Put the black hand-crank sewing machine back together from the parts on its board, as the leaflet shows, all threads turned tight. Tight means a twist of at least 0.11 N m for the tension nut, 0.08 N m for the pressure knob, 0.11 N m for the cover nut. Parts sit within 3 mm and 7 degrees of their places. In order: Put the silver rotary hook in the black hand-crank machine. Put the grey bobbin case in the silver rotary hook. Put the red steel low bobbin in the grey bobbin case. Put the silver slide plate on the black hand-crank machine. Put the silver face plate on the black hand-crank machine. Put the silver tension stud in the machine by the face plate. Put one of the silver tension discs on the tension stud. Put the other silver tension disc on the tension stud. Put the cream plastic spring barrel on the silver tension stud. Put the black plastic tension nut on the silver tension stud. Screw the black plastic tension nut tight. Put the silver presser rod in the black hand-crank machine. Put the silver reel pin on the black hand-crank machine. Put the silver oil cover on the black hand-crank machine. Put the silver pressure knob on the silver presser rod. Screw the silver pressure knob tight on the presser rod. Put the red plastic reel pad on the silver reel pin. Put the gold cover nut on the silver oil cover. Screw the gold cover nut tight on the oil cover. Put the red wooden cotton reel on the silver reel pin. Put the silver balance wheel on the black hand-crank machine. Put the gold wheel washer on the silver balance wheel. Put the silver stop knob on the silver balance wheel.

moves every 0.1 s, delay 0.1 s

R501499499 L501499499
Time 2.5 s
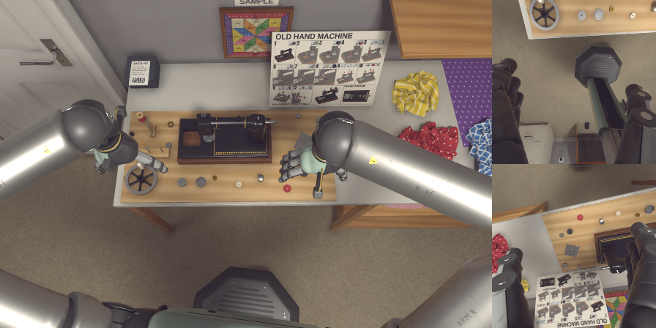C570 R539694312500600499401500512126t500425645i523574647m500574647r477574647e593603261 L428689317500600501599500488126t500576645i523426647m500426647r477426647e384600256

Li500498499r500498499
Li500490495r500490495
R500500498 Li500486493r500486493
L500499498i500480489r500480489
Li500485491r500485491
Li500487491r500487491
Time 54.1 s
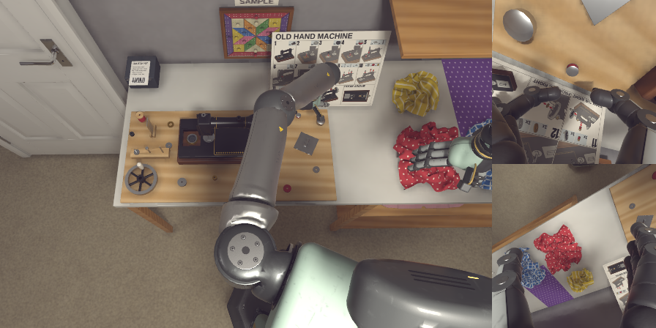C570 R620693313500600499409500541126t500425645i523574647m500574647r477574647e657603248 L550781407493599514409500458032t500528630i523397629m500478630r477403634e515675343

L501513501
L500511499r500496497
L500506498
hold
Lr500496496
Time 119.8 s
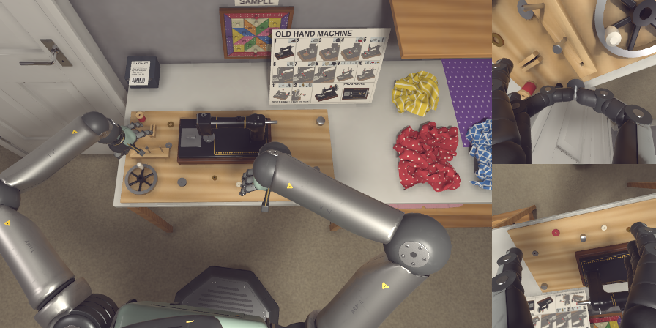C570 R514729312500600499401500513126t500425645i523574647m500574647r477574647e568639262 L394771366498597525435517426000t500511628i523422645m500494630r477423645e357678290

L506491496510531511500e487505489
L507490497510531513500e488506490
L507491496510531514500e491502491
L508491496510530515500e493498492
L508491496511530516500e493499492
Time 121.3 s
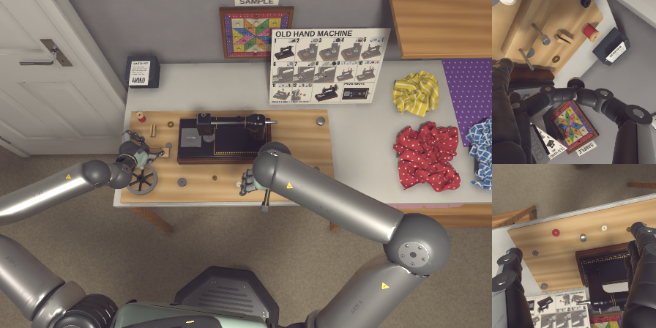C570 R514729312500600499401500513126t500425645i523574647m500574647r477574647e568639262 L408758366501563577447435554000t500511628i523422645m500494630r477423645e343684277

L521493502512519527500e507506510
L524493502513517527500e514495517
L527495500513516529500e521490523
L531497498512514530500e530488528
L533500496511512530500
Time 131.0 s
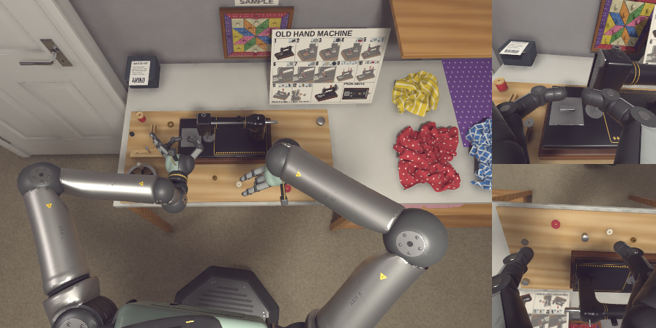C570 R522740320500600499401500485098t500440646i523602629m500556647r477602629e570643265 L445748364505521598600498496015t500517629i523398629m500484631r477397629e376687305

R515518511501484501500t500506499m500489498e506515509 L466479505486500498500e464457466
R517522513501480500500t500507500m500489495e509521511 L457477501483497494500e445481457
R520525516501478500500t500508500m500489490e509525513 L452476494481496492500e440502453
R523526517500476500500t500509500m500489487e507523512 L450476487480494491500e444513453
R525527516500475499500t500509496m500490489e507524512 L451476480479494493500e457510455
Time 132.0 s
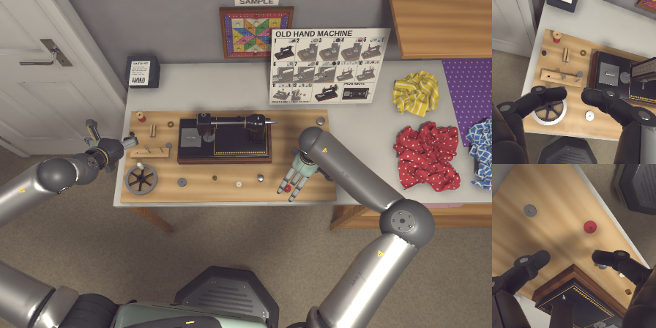C570 R546766337500600498444498417046t500464634i523602629m500527630r477602629e578665275 L402726350507577564598482511015t500517629i523398629m500484631r477397629e338671264

R527523520501475500500t500507498m500499500e499522509 L497489489493500500500
R528524520501474500500t500499503i500499501m500494498r500499501e497523510 L499494495e504491501
R524523517501476500500t500495502i500501500m500499500r500501500e497522509
R519522513501480500500t500498499m500501500e496522509
R513520509501485500500t500502498e497521507
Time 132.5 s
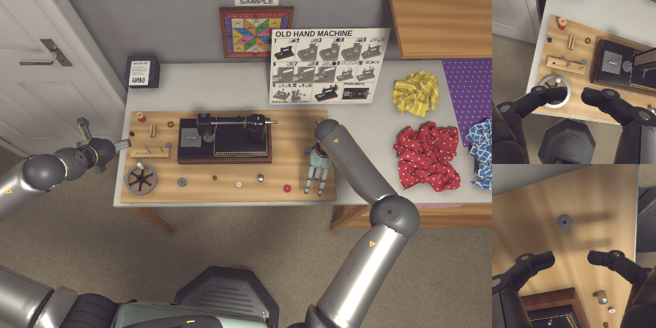C570 R560779347500600499486499401038t500468631i523603629m500523630r477603629e577677280 L401723346507582557598483513015t500517629i523398629m500484631r477397629e337668261

R509518506501489500500e498518505
R505517504501493500500e497516505
R502514501t500503500m500499500e499514503
R500510499t500507498i500497502m500491497r500497502e498511503
R500504499t500503500i500499500m500500501r500499500
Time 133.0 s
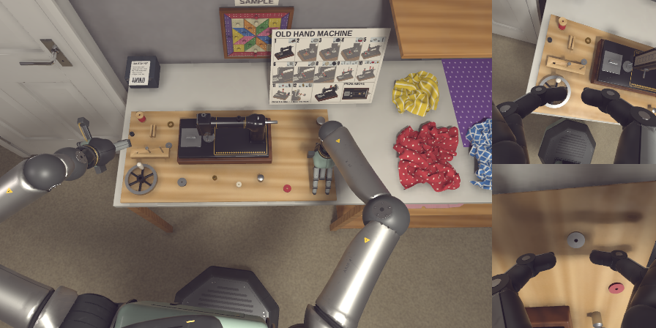C570 R563789350500600500501500400036t500471629i523603629m500525630r477603629e577686282 L401723346507582557598483513015t500517629i523398629m500484631r477397629e338668262

Rm500502501
hold
Ri500501500r500501500
hold
L501499499
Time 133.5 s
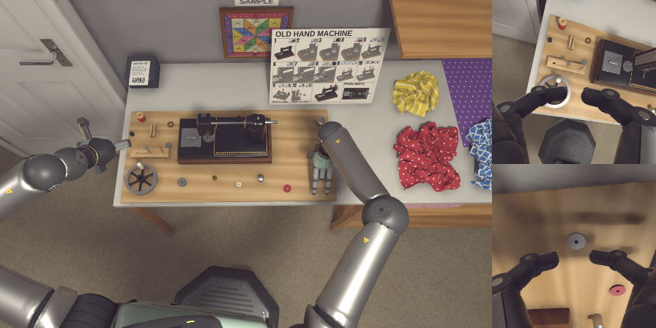C570 R563789350500600500501500400034t500474629i523603629m500525631r477603629e577687282 L401723346507582557598483513015t500517629i523398629m500484631r477397629e338668262

R501499498
L501499499
L501499499
Ri500500499r500500499
hold
Ri500501499r500501499
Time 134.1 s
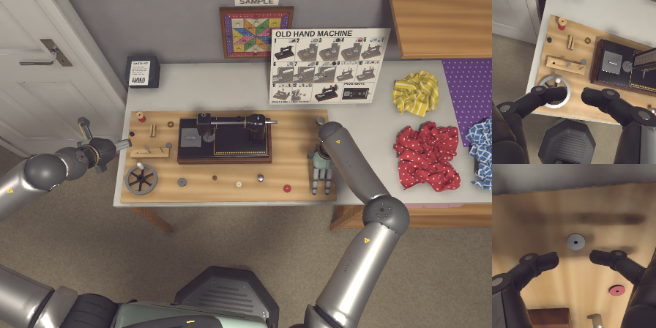C570 R563789350500600500501500400034t500474629i523602630m500525631r477602630e577687282 L401723346507582557598483513015t500517629i523398629m500484631r477397629e338668262

R500501498i500504496r500504496
R500504497i500504496r500504496
R501505497
R501505498500499499500i500502498r500502498
R501504498
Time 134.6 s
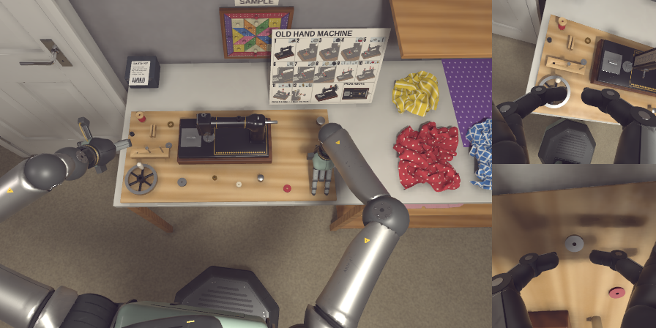C570 R563791349500600500501500400034t500473629i523600632m500525631r477600632e577688282 L401723346507582557598483513015t500517629i523398629m500484631r477397629e338668262

R500504497500500500500
R500505497
R500505497
R500505498
R500505498
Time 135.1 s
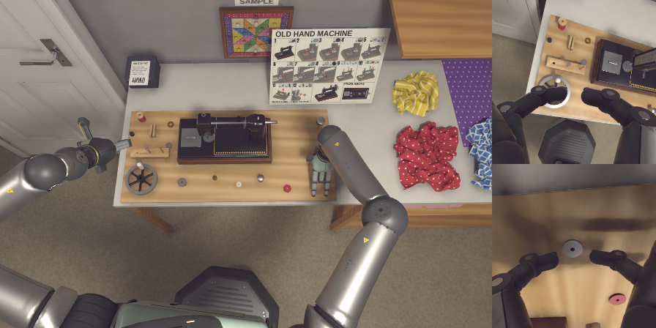C570 R564794348500600500501500400034t500473629i523599632m500525631r477599632e577689282 L401723346507582557598483513015t500517629i523398629m500484631r477397629e338668262

R500504499
R501503499
R501502499
R500502499
R500502499
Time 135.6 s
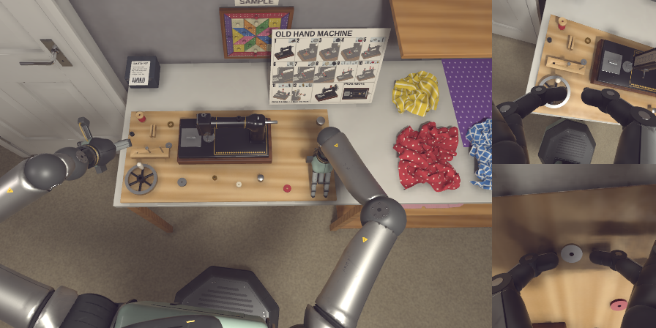C570 R564796348500600499501499400034t500473629i523599632m500525631r477599632e577690283 L401723346507582557598483513015t500517629i523398629m500484631r477397629e338668262

R500502498
R500502498
R500502499r500499500
R500503499r500500499
R500499499i500504496r500501499
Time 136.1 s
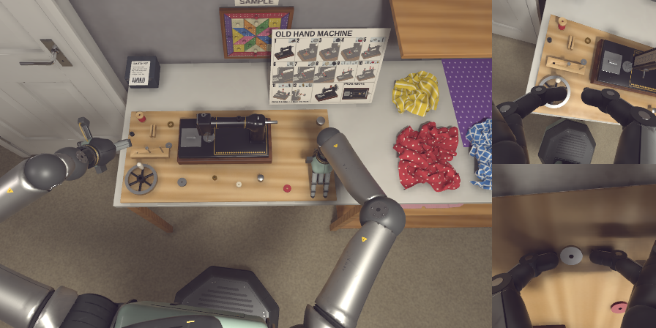C570 R564797348500600499501499400034t500473629i523599632m500525631r477599632e577691283 L401723346507582557598483513015t500517629i523398629m500484631r477397629e338668262

Rr500504497
Ri500503497
Rr500505496
Rr500504496
Ri500504497
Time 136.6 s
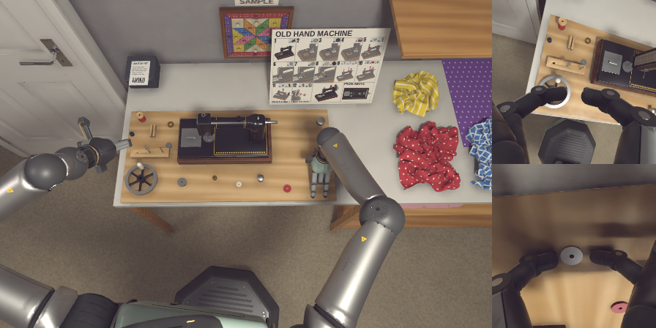C570 R564797348500600499501499400034t500473629i523599632m500525631r477602630e577691283 L401723346507582557598483513015t500517629i523398629m500484631r477397629e338668262

Rt500502500m500498500r500501499
Rt500505500i500503497m500495500
Rm500495500
Rm500495500r500499501
Rt500503500m500495500
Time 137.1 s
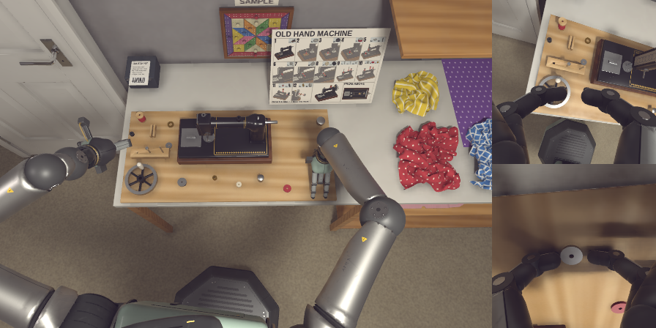C570 R564797348500600499501499400028t500477629i523602629m500522631r477603628e577691283 L401723346507582557598483513015t500517629i523398629m500484631r477397629e338668262

Rm500495500
Rt500498500m500495500
Rm500495500
Rt500500499m500499500
R501500499t500503499i500498502m500497498r500498502
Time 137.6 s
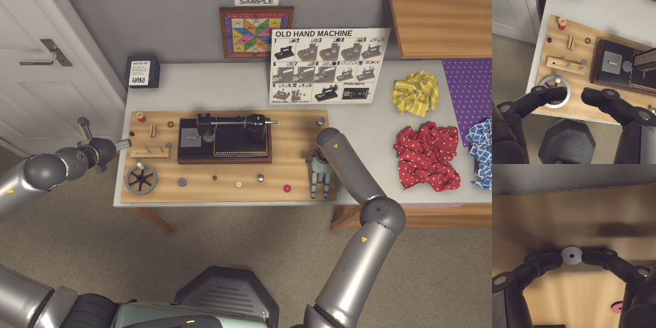C570 R564797348500600499501499400020t500477629i523603629m500515631r477603629e577691283 L401723346507582557598483513015t500517629i523398629m500484631r477397629e338668262

Rt500504498i500495505m500496497r500495504
R500501499t500505499i500494505m500495498r500494505
Ri500494505r500495504
R500501498i500495504r500494505
Ri500494505r500494505
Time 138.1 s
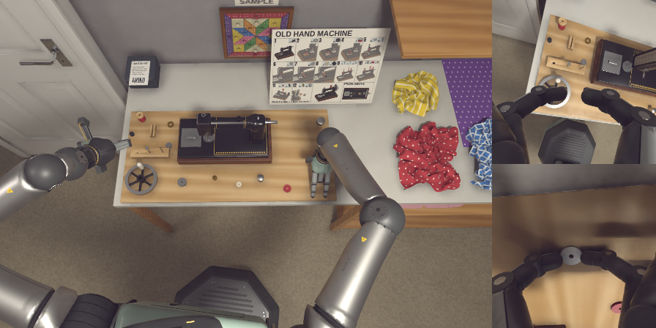C570 R564797348500600499501499400019t500478629i523599633m500515630r477599632e577691283 L401723346507582557598483513015t500517629i523398629m500484631r477397629e338668262

Rr500494505
Ri500496503r500496503
hold
hold
Rt500505498m500493497
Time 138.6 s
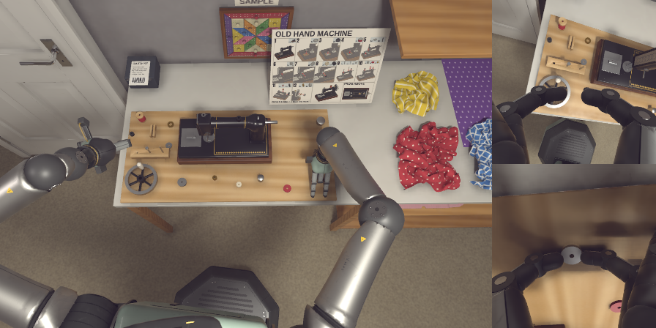C570 R564797348500600498501498400018t500479629i523596635m500515631r477596635e576691283 L401723346507582557598483513015t500517629i523398629m500484631r477397629e338668262

Ri500497502m500492496r500497502
R500501500t500506498i500496503m500491496r500496503
Rt500506497i500495504r500495504
hold
hold
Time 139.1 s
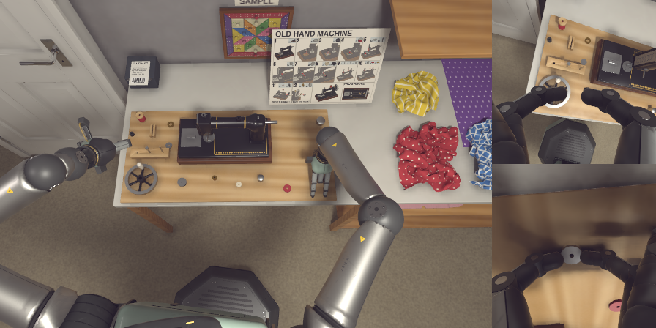C570 R564797348500600498501498400018t500479629i523594636m500514631r477594636e576691283 L401723346507582557598483513015t500517629i523398629m500484631r477397629e338668262

R500494500502500500500i500495504r500495504
R500487500
R501481500
R500476499502499500500
R498476498506495500500
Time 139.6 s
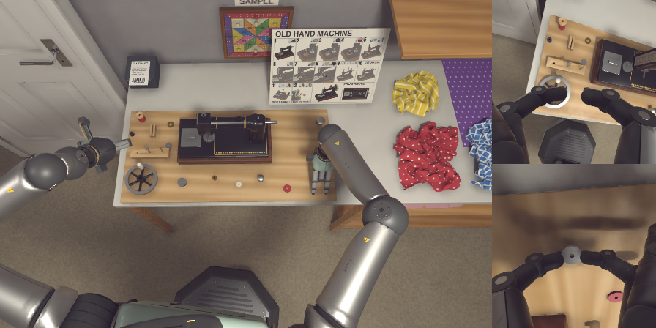C570 R564791348501600499502499400018t500479629i523589640m500515631r477590640e577688282 L401723346507582557598483513015t500517629i523398629m500484631r477397629e338668262

R495477498512490499500
R488478499516485498500t500506497i500499501r500498501
R482478500518484498500
R476479502519484496500
R472481503519484495500r500497502
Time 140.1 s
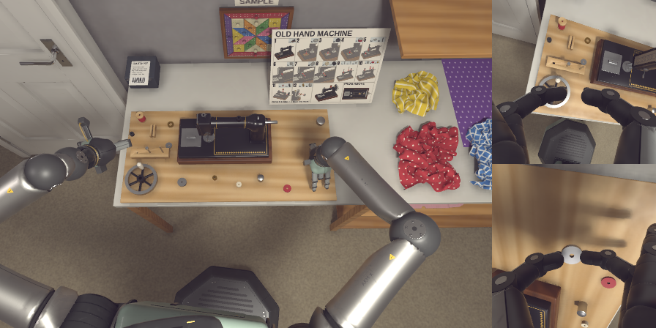C570 R557779349501597525525524406018t500479629i523588640m500514631r477588641e588681272 L401723346507582557598483513015t500517629i523398629m500484631r477397629e338668262

R468482503518484494500
R465484503518484493500e499493499
R463485503519484492500
R461486503519485491500r500501499
R459489503518485490500
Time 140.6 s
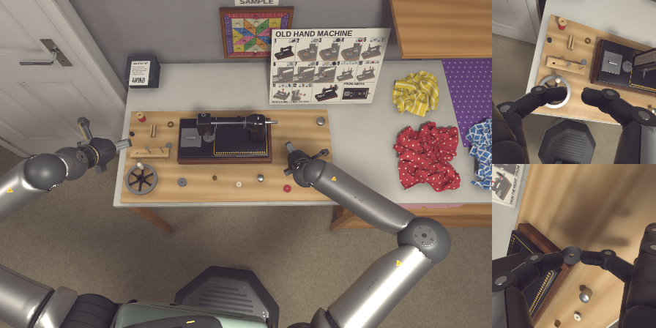C570 R539770352501582557555547431018t500479629i523587641m500514631r477585642e591677268 L401723346507582557598483513015t500517629i523398629m500484631r477397629e338668262

R455490504518485489500
R454491504518485488500r500498501e475500522
R453491504519486488500
R451492503519487487500
R449495501519487487500r500497501
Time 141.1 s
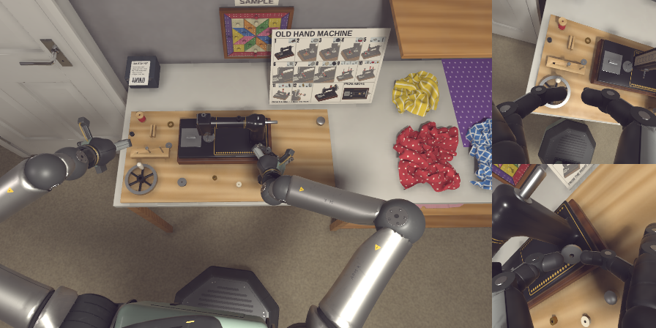C570 R514765356498559581581549467018t500479629i523587641m500514631r477584643e580677278 L401723346507582557598483513015t500517629i523398629m500484631r477397629e338668262

R447496500519488486500
R447498499519491485500
R446499498520494485500r500496501
R448501496520496485500
R451501494520498484500
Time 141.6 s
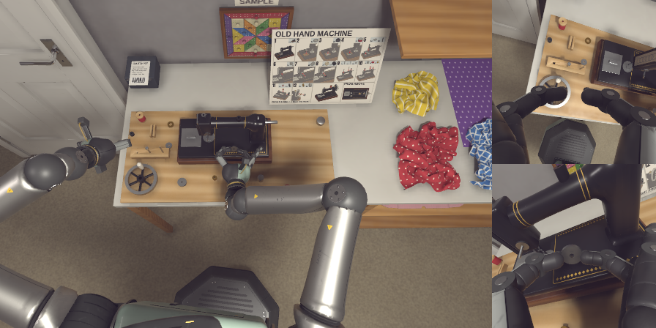C570 R485763357495528596596529497018t500479629i523587641m500514631r477579644e554684293 L401723346507582557598483513015t500517629i523398629m500484631r477397629e338668262

R454502493520500483500
R463503495518502485500
R473502499515503487500
R486501506510502491500
R496499511505501496500
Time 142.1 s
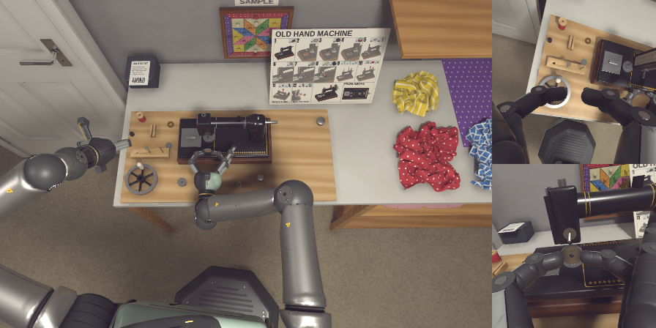C570 R464764356500498600600501500018t500479629i523587641m500514631r477578645e528704297 L401723346507582557598483513015t500517629i523398629m500484631r477397629e338668262

R501498508
hold
hold
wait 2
R501499501
R501500503
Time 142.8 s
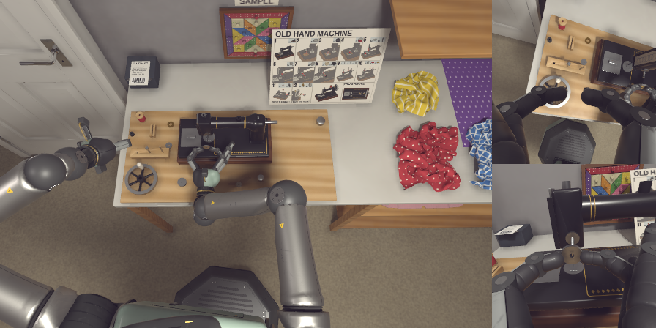C570 R464764359500496600600499500018t500479629i523587641m500514631r477578645e524704297 L401723346507582557598483513015t500517629i523398629m500484631r477397629e338668262

R500500504499501500500
R500499504
R501499504
R501499504
R501499504
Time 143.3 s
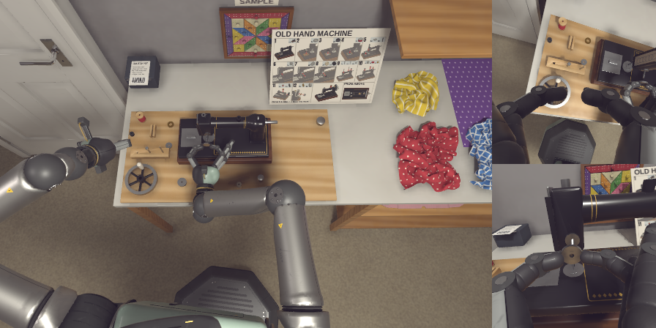C570 R464764362501497600600499499018t500479629i523587641m500514631r477578645e523703297 L401723346507582557598483513015t500517629i523398629m500484631r477397629e338668262

R501499503
R501499502
R500499501
R501498501
R501498501499501500500
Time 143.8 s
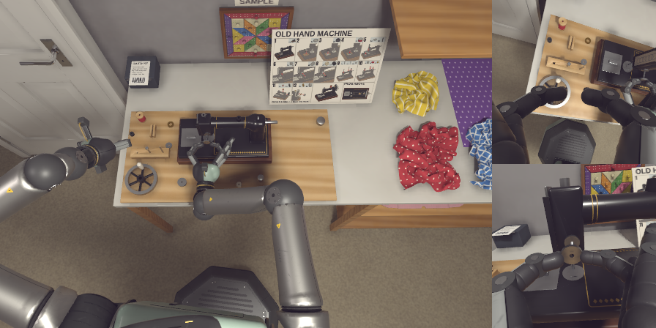C570 R464764364501497600600499499018t500479629i523587641m500514631r477578645e522702297 L401723346507582557598483513015t500517629i523398629m500484631r477397629e338668262

R501499502
R501500502500500500500
R501499502
R501498503
R501498504
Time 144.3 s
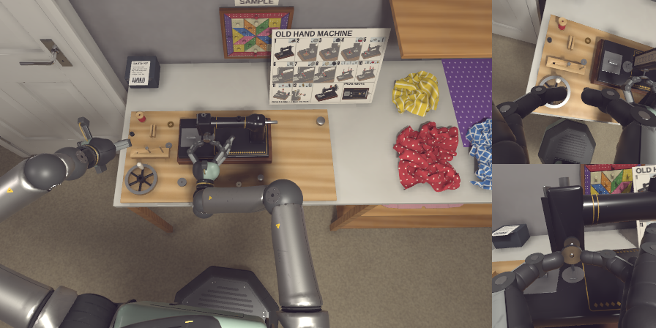C570 R464764366501497600600499498018t500479629i523587641m500514631r477578645e521702297 L401723346507582557598483513015t500517629i523398629m500484631r477397629e338668262

R501499505
R500499504
R500499504
R501499503
R501499503
